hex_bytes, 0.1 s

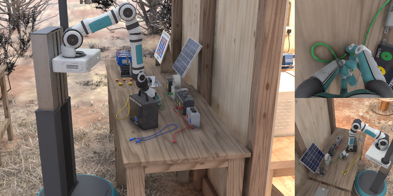R 37 888 2344, 38 89 25, 75 -14 -65, 39, tips 0 32 90, 22 -7 149, 14 19 148, -16 22 108, 18 6 106. Base. Camera 897, 0 33 94, 100 1 0

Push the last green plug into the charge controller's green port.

800800800800800800DCA8008008007D580B7F87ED7E5807800800800800800800800800800
